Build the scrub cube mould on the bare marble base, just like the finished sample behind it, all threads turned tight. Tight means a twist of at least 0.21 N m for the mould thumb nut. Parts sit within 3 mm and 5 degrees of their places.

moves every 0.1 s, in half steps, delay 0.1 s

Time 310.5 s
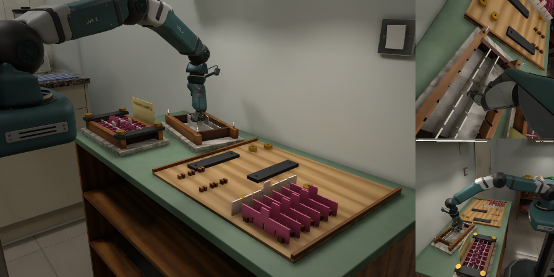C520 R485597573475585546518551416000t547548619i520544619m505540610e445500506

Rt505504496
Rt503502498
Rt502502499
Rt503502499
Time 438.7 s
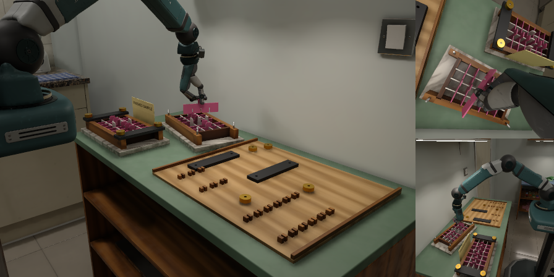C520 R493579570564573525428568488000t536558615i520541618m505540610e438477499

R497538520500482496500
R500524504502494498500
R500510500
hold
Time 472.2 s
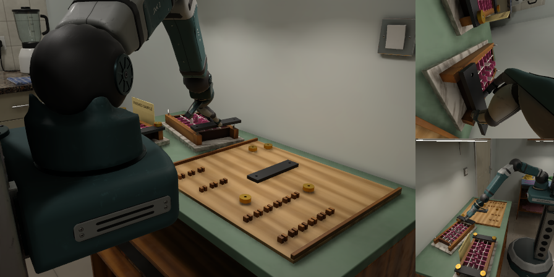C520 R503590541556577529454500589021t516522624i516571625m507545563e475488437

R496500502
R498500502
hold
R500498500
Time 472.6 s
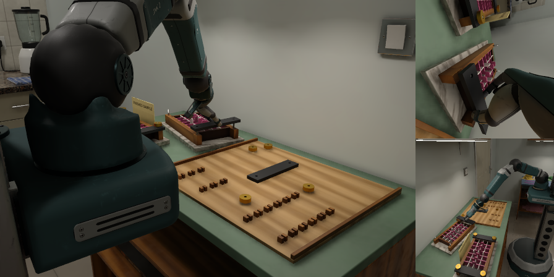C520 R503591542556577530453500589021t515522624i516571625m507545563e475489438

R502498498
hold
hold
hold
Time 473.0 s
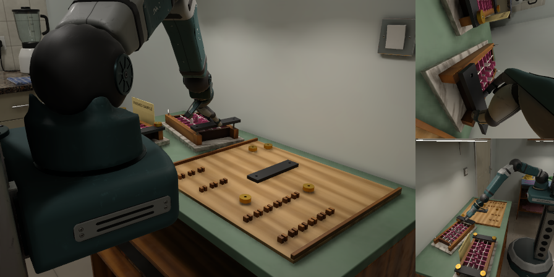C520 R503591541556577530454500589021t515522624i516571625m507545563e475489438

R500500498
R500504498
R500508500
R500510500
R500510500
R500510500
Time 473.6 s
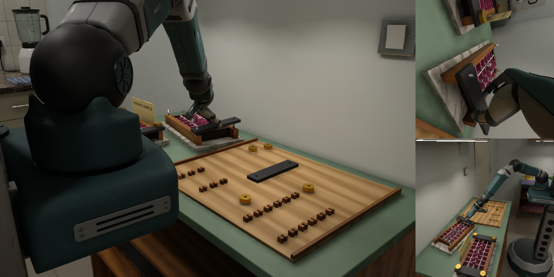C520 R503592541556577530454500589021t515522624i516571625m507545563e476489438

R500510498
R500510498
R500510498
R500510498
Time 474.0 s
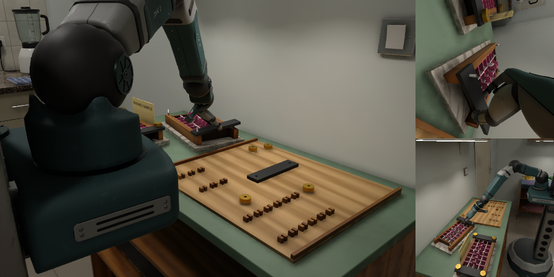C520 R503594541556577530454500589021t515522624i516571625m507545563e476491439

R500508498
hold
R500500500500500500500
hold
hold
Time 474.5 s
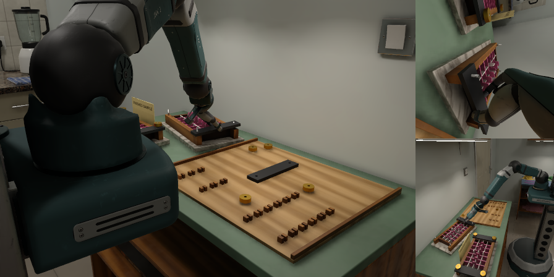C520 R503595541556577530454500589021t515522624i516571625m507545563e476491439

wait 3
R500500498
hold
R502500496
R504500496
R504502498
Rt503515497
R502502500
hold
R500502502
R500502504
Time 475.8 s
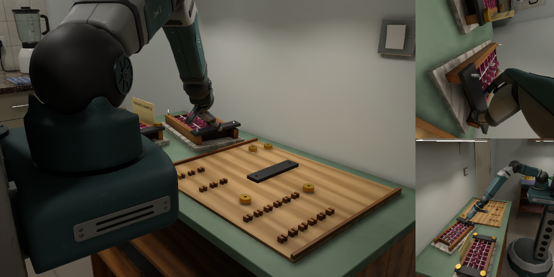C520 R503595541556577530454500589021t515523624i516572625m507545563e476491439

hold
R498502502
R498498500
R496496498
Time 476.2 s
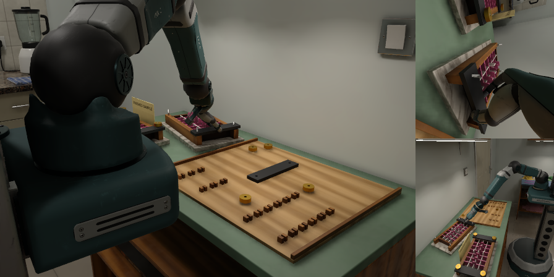C520 R503595542556577530453500588021t516522624i516571625m507545563e476492439

hold
R496500498498500502500
R498500496
R498498494500500500500
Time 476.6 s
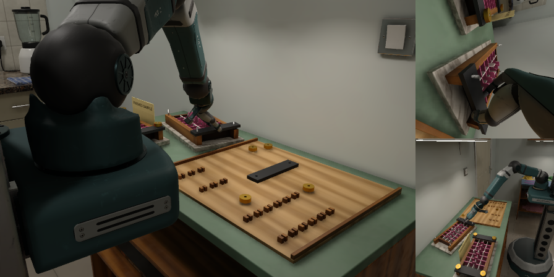C520 R503595542556578529454500589021t515522624i516571625m507545563e476492439

R498498494
R500498494
hold
R500498494
R500500494
R502500496500500500500
R500500498
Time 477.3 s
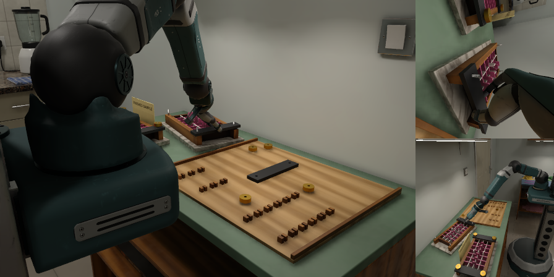C520 R503595541556577530454500589021t515523624i515572625m507545563e476491439

hold
R498498500
R498498502
hold
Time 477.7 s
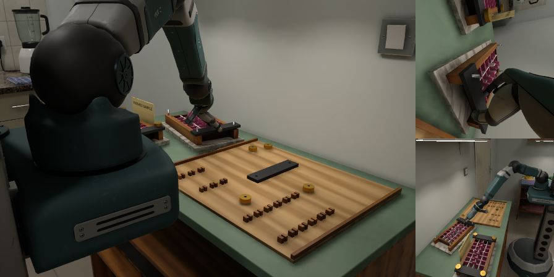C520 R503595541556577530453500589021t515522624i516572625m507545563e476492439

hold
R500500498
R500500496
hold
R500498498
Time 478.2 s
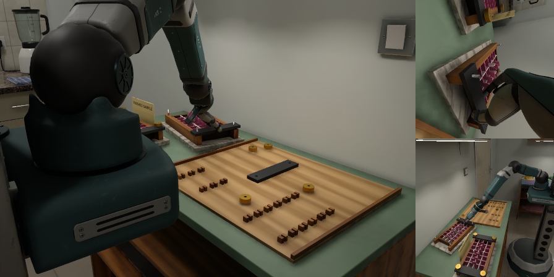C520 R503595541556577530454500589021t515522624i516572625m507545563e476492439

hold
hold
R500500498
R500504498
R500506498
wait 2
